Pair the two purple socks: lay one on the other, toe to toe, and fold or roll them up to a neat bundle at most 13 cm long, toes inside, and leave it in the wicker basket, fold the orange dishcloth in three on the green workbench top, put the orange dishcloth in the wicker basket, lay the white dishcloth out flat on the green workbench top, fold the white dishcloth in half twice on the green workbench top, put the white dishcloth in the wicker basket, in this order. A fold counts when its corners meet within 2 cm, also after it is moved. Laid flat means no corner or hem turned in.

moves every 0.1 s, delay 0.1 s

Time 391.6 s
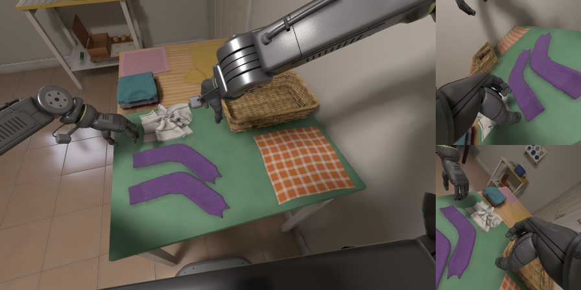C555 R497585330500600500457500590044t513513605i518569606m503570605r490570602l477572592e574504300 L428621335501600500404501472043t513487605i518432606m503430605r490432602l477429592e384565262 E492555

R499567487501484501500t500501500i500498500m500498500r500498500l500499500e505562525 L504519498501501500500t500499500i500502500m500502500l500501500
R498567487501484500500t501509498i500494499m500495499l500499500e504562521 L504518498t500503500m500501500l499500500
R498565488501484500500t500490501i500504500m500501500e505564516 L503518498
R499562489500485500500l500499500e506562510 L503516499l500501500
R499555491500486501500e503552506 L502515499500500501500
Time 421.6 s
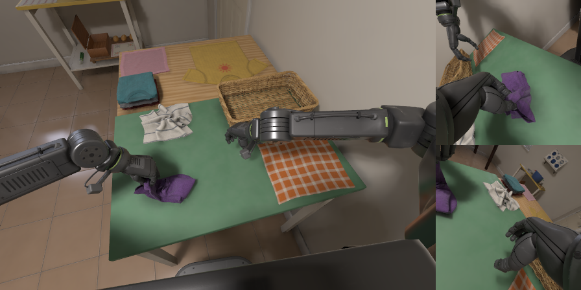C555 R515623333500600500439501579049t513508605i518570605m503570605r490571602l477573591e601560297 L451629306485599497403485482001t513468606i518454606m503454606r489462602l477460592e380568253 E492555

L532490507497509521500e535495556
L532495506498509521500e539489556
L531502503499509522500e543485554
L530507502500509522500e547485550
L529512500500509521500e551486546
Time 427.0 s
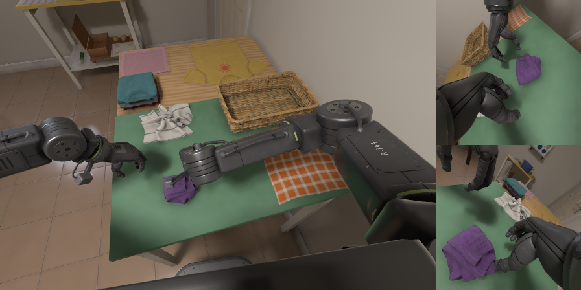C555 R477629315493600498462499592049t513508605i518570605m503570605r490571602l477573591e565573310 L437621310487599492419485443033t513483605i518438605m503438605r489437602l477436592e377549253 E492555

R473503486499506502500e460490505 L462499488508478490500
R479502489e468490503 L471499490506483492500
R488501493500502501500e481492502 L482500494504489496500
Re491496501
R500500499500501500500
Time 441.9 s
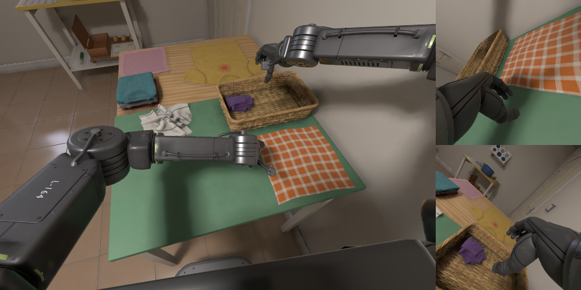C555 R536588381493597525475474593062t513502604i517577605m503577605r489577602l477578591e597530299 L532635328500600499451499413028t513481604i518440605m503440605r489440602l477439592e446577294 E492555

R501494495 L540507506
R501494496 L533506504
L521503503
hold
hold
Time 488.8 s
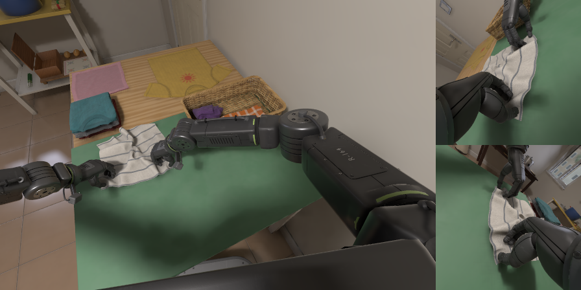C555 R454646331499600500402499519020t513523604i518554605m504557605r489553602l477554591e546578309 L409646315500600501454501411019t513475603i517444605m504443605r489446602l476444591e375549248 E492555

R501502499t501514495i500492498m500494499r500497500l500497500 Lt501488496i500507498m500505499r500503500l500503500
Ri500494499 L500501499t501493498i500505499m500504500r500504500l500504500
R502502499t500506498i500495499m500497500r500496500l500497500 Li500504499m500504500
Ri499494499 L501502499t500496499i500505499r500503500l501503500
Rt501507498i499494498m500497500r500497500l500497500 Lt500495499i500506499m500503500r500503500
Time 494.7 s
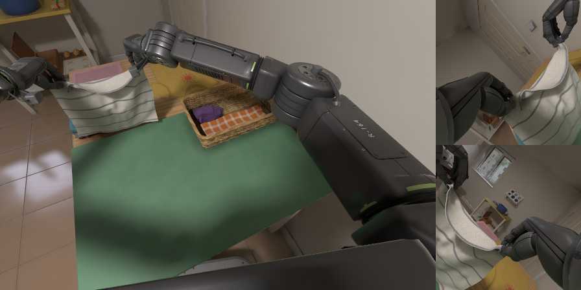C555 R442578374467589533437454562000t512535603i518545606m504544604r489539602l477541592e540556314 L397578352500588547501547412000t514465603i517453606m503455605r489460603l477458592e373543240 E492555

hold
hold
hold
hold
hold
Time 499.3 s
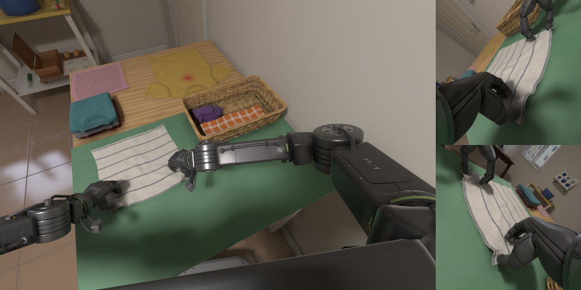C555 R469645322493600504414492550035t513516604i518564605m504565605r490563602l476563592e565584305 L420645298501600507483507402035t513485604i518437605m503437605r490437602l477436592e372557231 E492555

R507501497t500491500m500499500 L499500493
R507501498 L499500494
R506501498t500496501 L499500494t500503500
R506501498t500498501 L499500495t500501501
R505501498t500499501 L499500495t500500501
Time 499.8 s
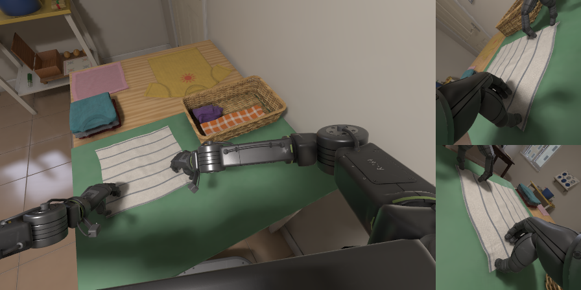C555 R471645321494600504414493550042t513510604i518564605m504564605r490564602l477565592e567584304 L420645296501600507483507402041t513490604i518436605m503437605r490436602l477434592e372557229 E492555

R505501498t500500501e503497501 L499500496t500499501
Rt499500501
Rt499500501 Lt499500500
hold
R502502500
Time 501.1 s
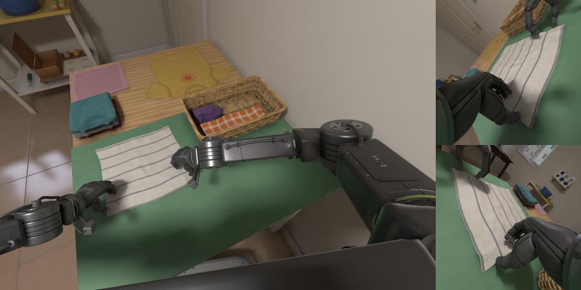C555 R472641323494600504416493554037t512514605i518564605m504564605r490564602l477565592e568582306 L418641297501600506487506401037t512486604i518436605m503437605r490436602l477434592e372555227 E492555

R481489536498525498500 L483489536497474500500
R482491535498525498500e463498504 L484490535497474500500
R484492531498523498500 L486490532498476500500
R486492527499520498500 L488491528498478500500
R490493520500515499500 L491494521499484501500e505501523
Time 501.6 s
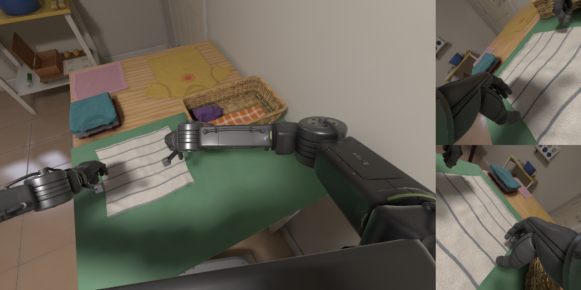C555 R465637338498600501439498579037t512514605i518564605m504564605r490564602l477565592e554581307 L411636312500600502523502403036t512485604i518436605m503437605r490436602l477434592e373556237 E492555

R494495511500509499500 L495496512499490501500
hold
R501499500
hold
hold
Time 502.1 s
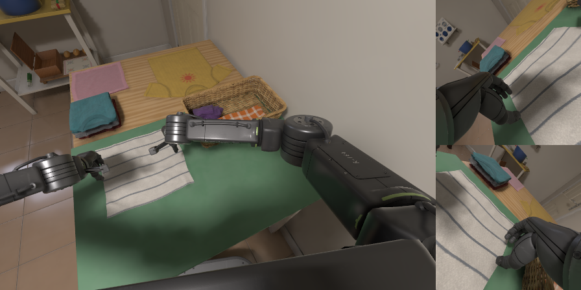C555 R462635343500600500450500587037t512514605i518564605m504564605r490564602l477565592e548581307 L408635317499600501537501407036t512485604i518436605m503437605r490436602l477434592e374556242 E492555

hold
hold
R501500499 L501499500
R501500499 L500499500
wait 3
R501510501 L501510501500501500500
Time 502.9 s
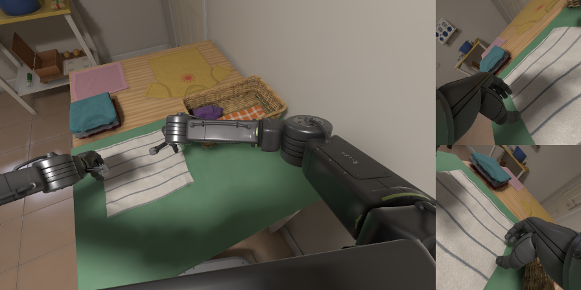C555 R462635343500600500450500587037t512514605i518564605m504564605r490564602l477565592e548581307 L408635317499600501537501407036t512485604i518436605m503437605r490436602l477434592e374556243 E492555

R501519503 L501520503
R501525504 L501526504500501499500
R501524503501501501500 L501524504
R501520501 L501520502
R501515500 L501515500
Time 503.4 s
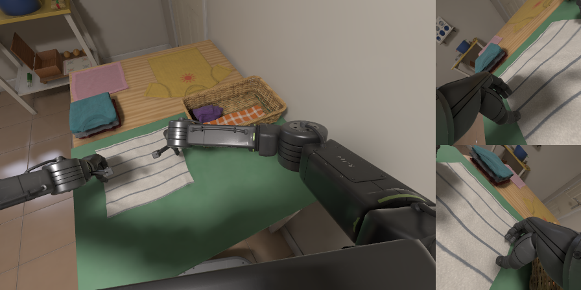C555 R462642344500600500451500587037t512514605i518564605m504564605r490564602l477565592e546584306 L408642319500600500536500407036t512485604i518436605m503437605r490436602l477434592e376559245 E492555

R501509499500500500500 L501509499
hold
hold
hold
hold
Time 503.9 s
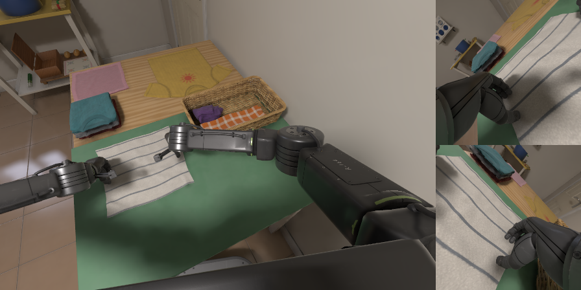C555 R461646345500600500451500587036t512515605i518564605m504564605r490564602l477565592e545586305 L408646319500600501536501407036t512485604i518436605m503436605r490436602l477434592e376561247 E492555

Rt500505500i500496500m500496500r500495500l500494500 Lt500495500i500505500m500505500r500505500l500506500
L501502499
Ri500496500m500496500r500495500
Rt501506499i500496500m500496500r500495500l500495500 Lt500495500i500505500m500505500r500504500l500505500
Ri500496500m500496500r500495500l500495500 L500502500i500505500r500504500l500505500
Rt501506500i500496500m500496500r500495500l500495500 Lt501495500m500504500r500504500l500505500
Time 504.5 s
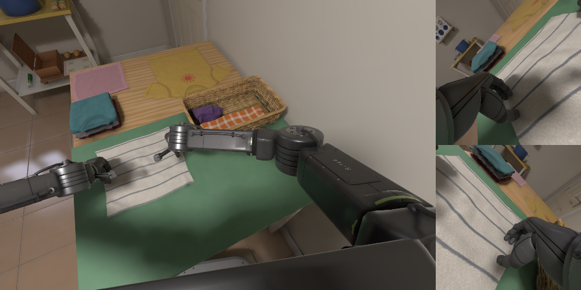C555 R461646345500600500451500587030t512517605i518559605m504559605r490559602l476559592e545586305 L408646319500600501536500407028t512482604i518442605m503442605r490441602l477441592e376561248 E492555

Ri500496500m500496500r500495500l501495500 Lt501495500i500505500m500504500r500504500l500505500
Rt500504500i500496500m500496500r500495500l501495500 Lt501494500i500505500m500504500r500504500l500505500
Rt500505500i500496500m500496500r500495500l500495500 Lt501494500i500505500m500504500r500504500l500505500
Rt500506500i500496500m500496500r500495500l500495500 Lt500494500i500505500m500504500r500504500l500505500
Ri500496500m500496500r500495500l500495500 Lt500493500i500505500m500504501r500504500l500505500
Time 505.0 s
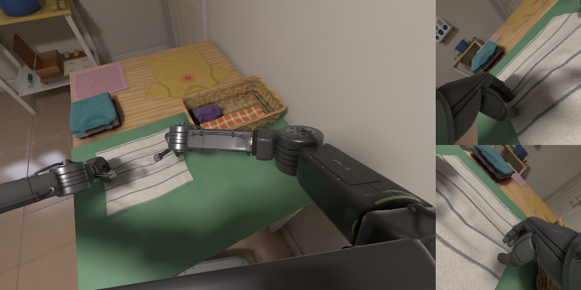C555 R461646345500600500451500587020t512521605i518553605m504553605r490551602l477551592e545586305 L408646319500600500536500407017t512478605i518449605m503448605r490448602l477449592e376561248 E492555

R501502501t500507500i500496500m500496500r500495500l500495500 L500502500t500493500i500506500m500504501r500504500l500505500
Rt500507499i500496500m500496500r500495500l500495500 Lt501492499i500506500m500505500r500504500l500505500
Rt501507499i500496500m500495500r500495500l500495500 Lt501492499i500506499m500506499r500504500l501505500
Rt501507499i500496500m500495500r500495500l500495500 Lt501497499i500507498m500506499r500505500l501505500
Ri500495500m500495500r500495500 Li500507498m500506500r500505500
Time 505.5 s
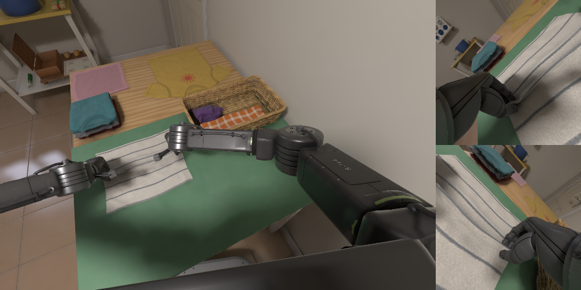C555 R461646345500600500451500587007t512527605i518547605m504547605r490543602l476543592e545586305 L408646320500600501536500407005t512473605i518455606m503454605r490454602l476456592e376561248 E492555

Rt500505500i500495500m500495500 Lm500505500r500505500
Rt500501500i500494499m500495500 Lt500497499i499500500m501500500r500505500l500501500
Ri500494498m500500499 Lt500489497i499504498m501501499
R502502499t501509498i499496499m500498499 Lt501481494i499508497m501503498
Rt502517495i499494498m500496498 Lt502478492i499510496m500505498
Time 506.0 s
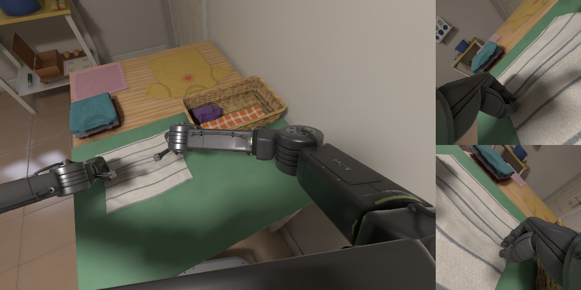C555 R461646345500600501451499587002t512528605i518541605m504544606r490538602l476540592e545586305 L408646319500600501536500407000t513471604i518459605m504459605r490461602l477460592e376561247 E492555

Rt502522491i499492496m500494497
R501502500t502522491i499490495m500494497 Lt502478492
Ri498489495 Li498511495
hold
Lm501505497
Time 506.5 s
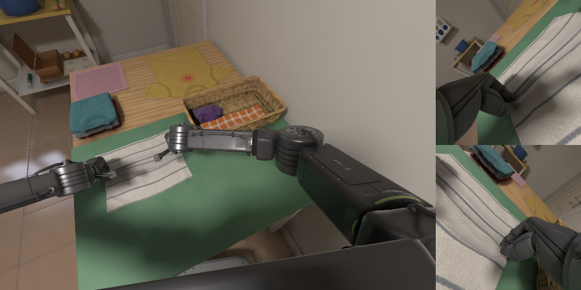C555 R461646345500600501451499587000t513533604i519542605m503543605r490538602l476540592e545586305 L408646319500600501536500407000t513469605i519458605m503460605r490462602l477460592e376561247 E492555

hold
hold
hold
R500495502t503517494i501489496 L499495502t501481493i498512495m500505498
R499488505t503516494i501490496m501495498 L498488504t501483494i498511496
R498480507t503515495i501491497 L497480507t500485494i498510496
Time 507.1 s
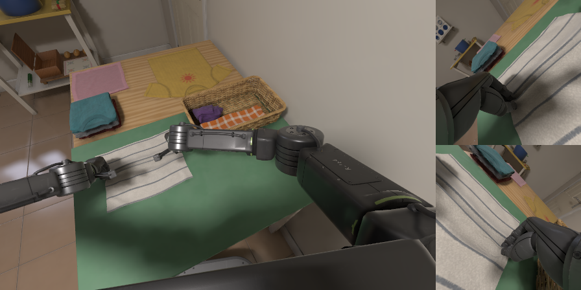C555 R461645345500600500451499587000t511532604i516543606m502543605r490538602l476540592e545586305 L408645320500600500536500407000t514468605i520457606m504459605r490462602l477460592e376561247 E492555

R498477507t503514495 L497477506t500485495
R499482504 L499481504t500485495
Rt502514495 Lt500486495m500504498
hold
Rt502513495
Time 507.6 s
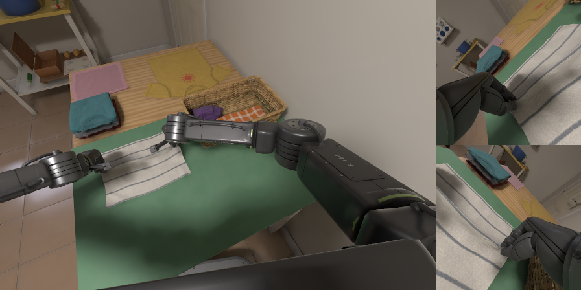C555 R460639347500600501451499587000t512532605i517542605m503543605r490538602l476540592e545582306 L407639322500600501536500407000t514469605i519458605m503460605r490462602l477460592e375558246 E492555

Ri500493497
Rt502513496
R500492502502500501500 L499492503502501501500
R497479508504501502500 L495479511505502502500i498508496
R494465515507502504500 L491465519507503503500
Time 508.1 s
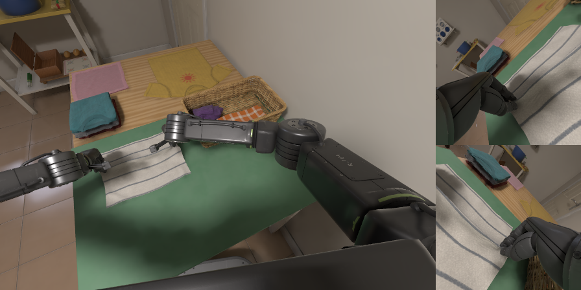C555 R460637348499600501451498587000t512532605i519541605m503542605r490538602l476540592e545582306 L407637322500600502536502407000t514469605i519458605m503460605r490462602l477460592e375558246 E492555

R491455520509502505500e496482509 L488455524509503503500
R490452522509502505500i498493497e495480509 L487452527510503503500
R491454521509502505500e494480508 L487453526510503503500
R492458518508502504500 L488458523509503504500
R493463516507502504500 L490462520508503503500
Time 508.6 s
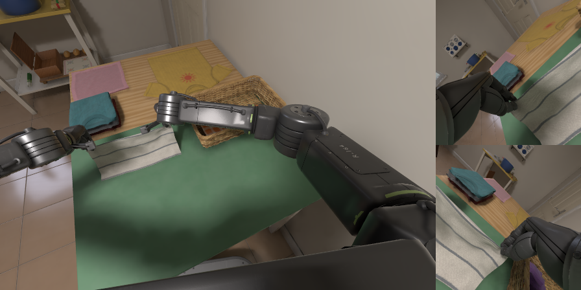C555 R456619356493599513454485588000t512532605i518541605m503542605r490538602l476540592e544575309 L401619333496599514531515406000t514469605i519458605m503460605r490462602l477460592e374554243 E492555

R494467514507501503500 L492468517507502503500
R495473511506501503500 L493473515506502502500
R497480508 L495480510
R499488504 L498488505
L500494501501500501500
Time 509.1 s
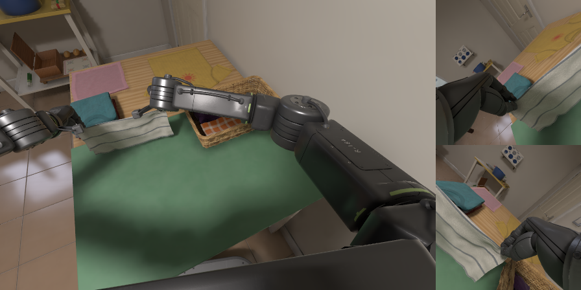C555 R453608362489597521456476587000t512532605i518541605m503542605r490538602l476540592e542571311 L398608340493597523528524407000t514469605i519458605m503460605r490462602l477460592e374551243 E492555

hold
hold
hold
hold
hold
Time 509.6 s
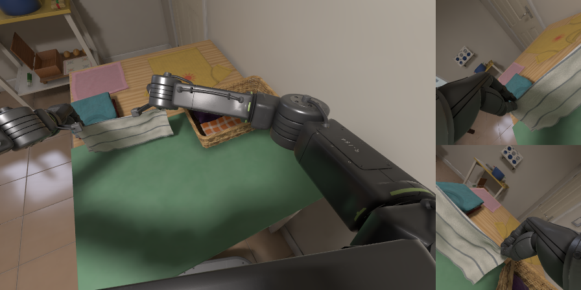C555 R453607362489597521456476587000t512532605i518541605m503542605r490538602l476540592e541570311 L398607341493597523528524407000t514469605i519458605m503460605r490462602l477460592e374551243 E492555

hold
hold
hold
hold
R504513492504503502500 L501512496504503501500
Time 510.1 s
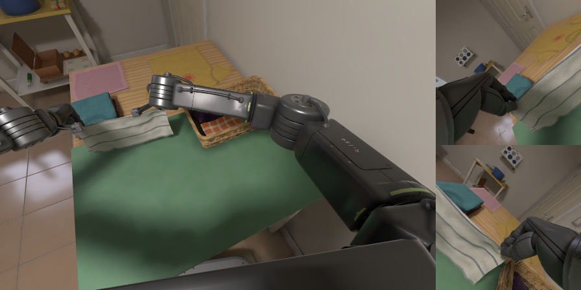C555 R453607362489597521456476587000t512532605i518541605m503542605r490538602l476540592e541570311 L398607341493597523528524407000t514469605i519458605m503460605r490462602l477460592e374551243 E492555

R508526484508505504500 L503526492508505502500
R513536473510506505500e516531490 L508536483510506502500
R517536466510505505500e521531488 L514537475510505502500e499513489
R522534461508503504500 L520534466509504502500
R524531458507501503500 L524530461508502502500
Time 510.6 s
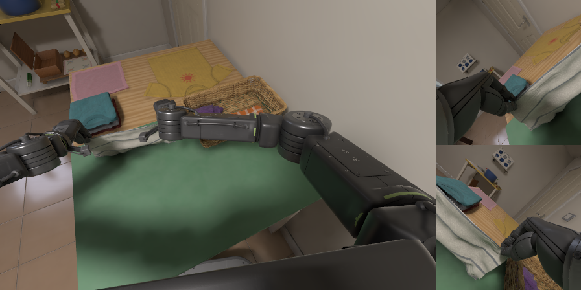C555 R457618354486593533464464586000t512532605i518541605m503542605r490538602l476540592e546579308 L400618336492594534522535409000t514469605i519458605m503460605r490462602l477460592e374555239 E492555

R525530457506500502500 L526529458507501501500
R525529457506500502500e525525484 L526528458506500501500
R525529458506500502500e524523484 L525528457506500501500
R524528458505500503500e522522483 L524528457506500501500
R522528460505500503500e520524478 L522527459506500501500
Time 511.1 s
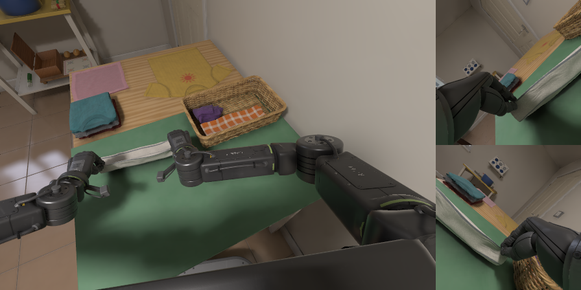C555 R467631337483589542466455582000t512532605i518541605m503542605r490538602l476540592e557590302 L410631319490590543520544413000t514469605i519458605m503460605r490462602l477460592e373560235 E492555

R518527462505500502500e517529471 L519526461506500501500
R514524466505500502500e514531467 L515524466505500501500
R511522469504500501500e512530467 L511521470504500501500
R509518475504500501500e510526469 L508518475503501501500
R507514480503500501500e508521472 L506514480503500501500
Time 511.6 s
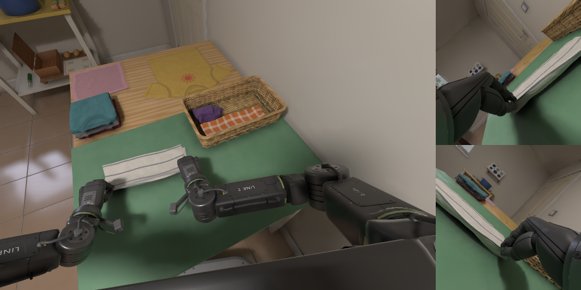C555 R473641323480586547467449579000t512532605i517541605m503542605r490538602l476540592e564602291 L417641304489586550519551416000t514469605i519459605m503460605r490462602l477460592e375567234 E492555

R505509488e505514481 L505509487
hold
hold
hold
hold
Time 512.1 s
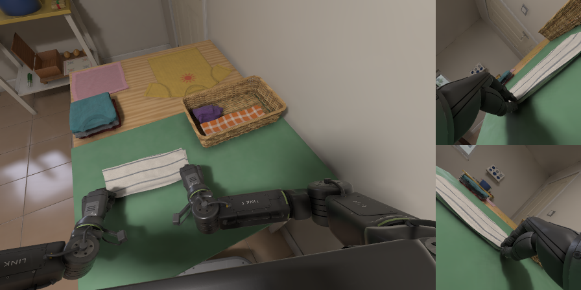C555 R474644319479585549467447578000t512532605i517541605m503542605r490538602l476540592e566608283 L418644300488585552519553417000t514469605i519459605m503460605r490462602l477460592e376570234 E492555

hold
Rt502511496i500495498m501497499r500501500l500501500 Lt500488496i498506498m501502499r499499500l499499500
Rt501504498i500503500m500504500r499508501l499507501 Lt499496498i498498500m500495500r499492501l498492501
Rt501495499i500512501m500511500r499514500l499514501 Lt499505499i499489500m500487500r500488501l499488501
Rt501492500i500515501m500513500r500515500l500514500 Lt499508500i500486501m500485501r500486500l500484500
Rt501491500i500515499m500510500 Lt499509500i500484500m500488500r501492499l501490500
Ri500507499r501506500l501505499 Lt500505500i500493499m500495500r500493499l501495499
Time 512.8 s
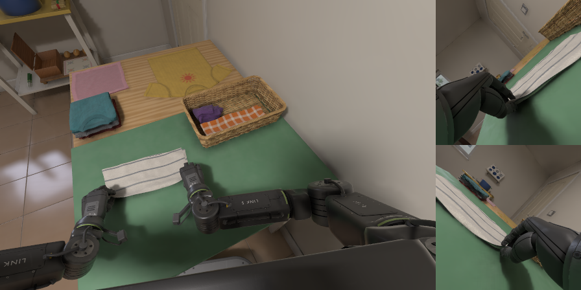C555 R474644319479585549467447578009t512528604i518549606m503551605r489550602l476551593e566608283 L418644300488585552519553417009t513472604i518451606m503450605r489451603l476449593e376570234 E492555

Rm500501500l501504500 Lt500503500r500496500l501497499
Rt500495501i500499500 Lt500503501
R501500499t500494501
hold
Rt500494501 Lt500504500
Rt499494501
Rt499493502
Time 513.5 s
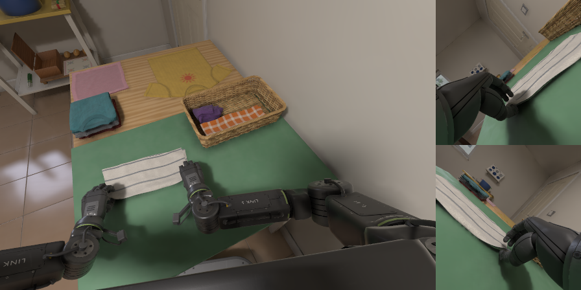C555 R474644319479585549467447578018t513525604i518556605m503556605r490556602l477558592e566608283 L418644300488585552519553417019t513476604i518444605m503444605r489444602l477442591e376570234 E492555

Lt500504501
R501500499t499489502i500503500m500503500r500503500l500503500 L501499499t500508501i500497500m500496500r500496500l500497500
R502496497t500482500i500509500m500509500r500509500l500509500 L501494498t500515501i500491501m500491500r500491500l500492500
R503490495t500479500e504503494 L501489496t500517500i500492500l500492500
R505483491t500479499e507506489 L502482491t500516500
R505478488500499500500t500485499e508508485 L504478489499502500500t500511499r500498500
R499478491496492496500t500498500e507502494 L506477498494508501500t500498500
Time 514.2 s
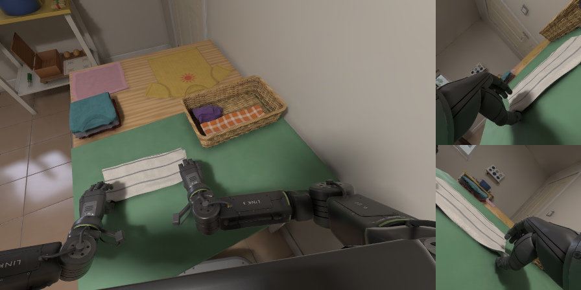C555 R475641318480585549467447578043t513508604i518564605m503564605r490564603l477566592e568608282 L418641299488585552519553417042t513491604i518436605m503436605r489436602l477434592e375568232 E492555

R492481496492484493500t500508501 L509480511487515501500t500493500
R486484501488479490500t500510501 L511483522482521501500
R484485502487476489500t500508500 L512484525480523501500
R484485501487476488500 L512484526480524501500
R483486500487475488500 L513485525480524501500
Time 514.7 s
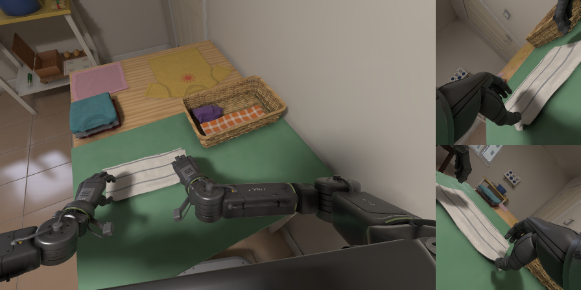C555 R471634316480592535447460575040t513512605i518565605m503565605r490565602l477567592e569605286 L421634303496593537500537407039t513487604i518436605m503436605r489435602l477434591e372559229 E492555

R483488499486475488500 L515487526480524500500
R482490499486475488500 L516490527481525500500e503488535
R482492499488475489500 L516494525486527501500e505487539
R481495498490474491500 L515497523492529502500e506484539
R480498497494472493500 L515500520496531502500e509485540
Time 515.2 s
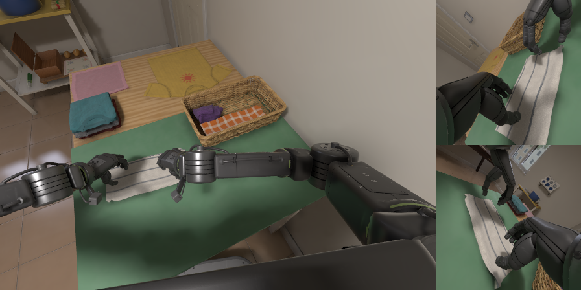C555 R464630315489599511418485555038t513514604i518565605m503565605r490565602l477567592e564592300 L427630313503600509466510407038t513487604i518436605m503436605r489435602l477433591e373554238 E492555

R479501495497471495500 L514503520498531502500e511485541
R479504494499471497500 L514505521499531502500e514490542
R479507494499470497500 L514507523499531502500e515501538
R478509493499470497500 L516508523499531502500e517511536
R478510493499470497500 L518509521498532502500
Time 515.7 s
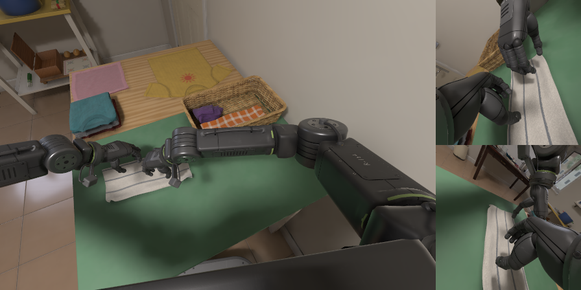C555 R455631313495600502402495517038t513514604i518565605m503565605r490565602l477567592e555581307 L432632322502600504428504431038t513487604i518436605m503436605r489435602l477433591e378549255 E492555

R477510492500470498500 L518508520498532502500
R479510492500472498500 L518508519499530501500
R485506494500480499500 L513505513500521500500
L508502506500511500500
hold
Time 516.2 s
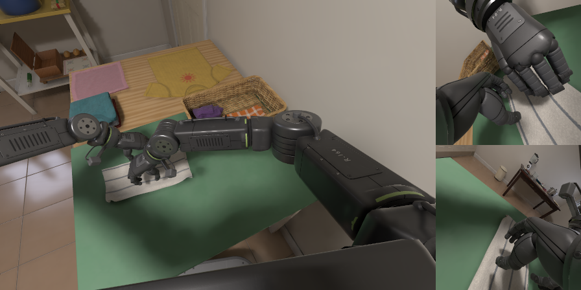C555 R446636310499600500403499476038t513514604i518565605m503565605r490565602l477567592e541578308 L439636331501600500406501467038t513487604i518436605m503436605r489435602l477433591e386557267 E492555

hold
hold
hold
R500509498500499500500 L498509500500498500500
R499518497500497500500 L495517501500497500500
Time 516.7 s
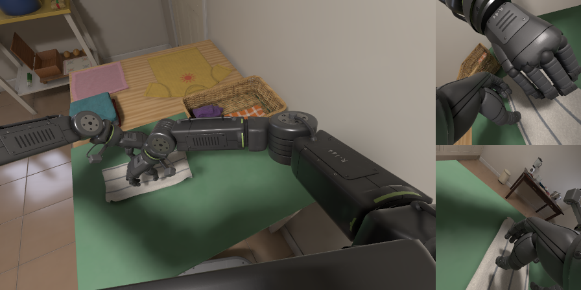C555 R445636310499600500404499473038t513514604i518565605m503565605r490565602l477567592e540578308 L439636332501600500405501470038t513487604i518436605m503436605r489435602l477433591e386558268 E492555

R498523497 L494523501500497500500
R499521498 L496522501
R500518498500499500500 L498518500
R501514499 L500514499501499501500
R501508499
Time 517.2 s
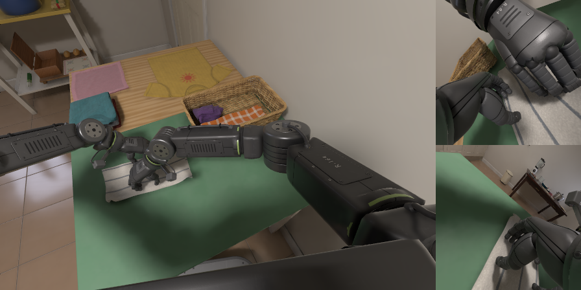C555 R445644309500600500405499470038t513514604i518565605m503565605r490565602l477567592e537583305 L438644332501600500406501467038t513487604i518436605m503436605r489435602l477433591e388563269 E492555

hold
L501502499
Rt500501500 Lt500499500
L500502499499500500500
hold
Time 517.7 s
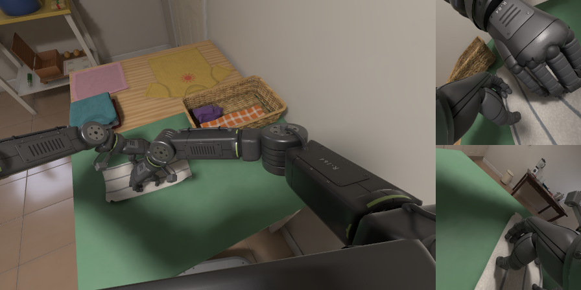C555 R444646309499600500405499470038t512513604i518564605m503564605r490565602l477567592e536584304 L437646333500600501406501466038t512487604i518436605m503436605r489435602l477433591e388564269 E492555

Li499499501m500499501
Lt500499501
Rt500505500i500495500m500495500r500495500l500497500 Lt500495500i500504500m500504500r500505500l500506500
R501502500 L501502499i500506500m500505500
Ri500495500m500495500r500494500 Lt500495500r500505500l500506500
Rt500505500i500495500m500495500r500494500l500497500 Lt500495500i500506500m500505500r500505500l500505500
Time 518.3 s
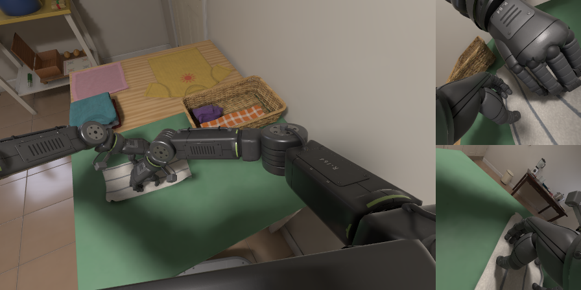C555 R444646309499600500405499470034t512515604i518561605m503561605r490562603l477565592e536584305 L437646333501600500406501466034t512485605i518438605m503438605r489439602l477438592e388564269 E492555

Ri500495500m500495500r500494500 Li500506500m500504500r500505500l500505500
Rt500505500i500495500m500495500r500494500l500497500 Lt500495500i500506500m500504501r500505500l500505500
Rt500505500i500495500m500495500r500494500l500497500 Lt500495500i500506500m500504501r500505500l500505500
Rt500505500i500495500m500495500r500494500l500496500 Lt500494500i500507500m500505501r500505500l500505500
Rt500506500i500495500m500495500r500494500l500495500 Lt500494500i500507500m500505500r500505500l500505500
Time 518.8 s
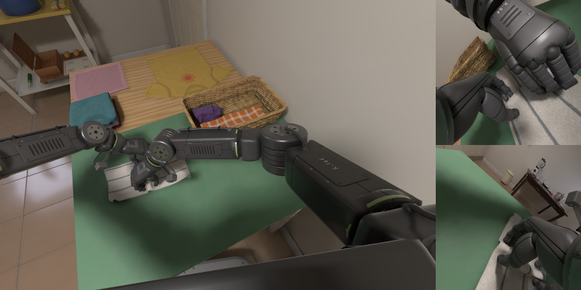C555 R444645309500600500405499470024t512518605i518555605m503555605r490553603l477561592e536584305 L437645333501600500406501466023t512480605i518445606m503444605r489446602l477445592e388564269 E492555

Rt501506500i500495500m500495500r500494500l500495500 Lt500494500i500508500m500506500r500506500l500505500
Rt501507500i500494500m500495500r500494499l500494500 Lt500494500i500508499m500506500r500506500l500505500
R501502499t501507500i500494500m500495500r500494499l500494499 Lt500494500i500509499m500505500r500506500l500505500
Rt500507500i500494500m500495500r500494500l500494499 Lt500493499i500508498m500506499r500506500l500505500
Rt500508499i500493499m500494500l500494500 L500502499t500492499i500508498m500506500r500506500l500505500
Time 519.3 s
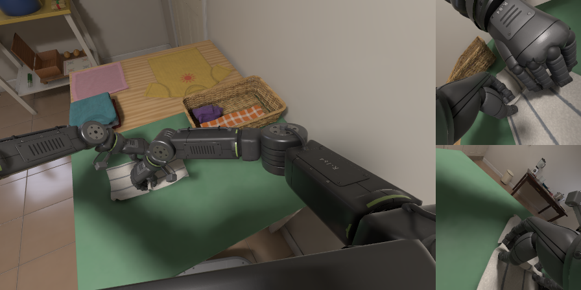C555 R444645309500600500405499470012t512523605i518548606m503548605r490544602l477553592e536584305 L437645333501600500406501466008t512474605i518454606m503452606r489454602l476453592e388564269 E492555

Rt500509499i500493499m500494500r500496500 Lt500497499i500503499r500506500l500505500
Rt501504499i500493498m500494499l500495500 Lm500506499l501504500
Rt501506499i500496499m500497499l500493500 Lt501488497i499506498m500503498
Rt502514496i499493497m501496498l500493500 Lt501480494i499509497m501504498
Rt502521493i498489496m501495497 Lt502474491i498511495m501505497l500501500
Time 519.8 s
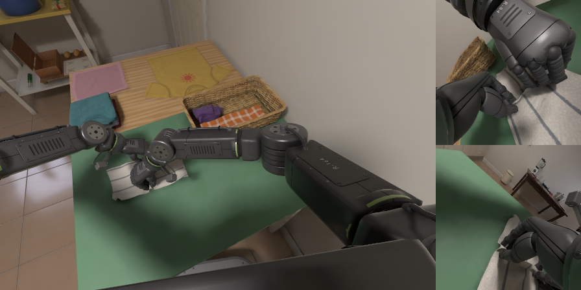C555 R444645309499600500405499470005t512525606i518544606m503542606r490539602l476544592e536584305 L437645333500600500406501466003t513473605i518458605m503457606r489462603l477459592e388564269 E492555

Rt503526491i498487495m501494497 Li498512495
hold
Rt503523491 Lt502478491i500514494
Rt503523491i500487495m500494497 Lm500506497
Rt503523491 Li496514494
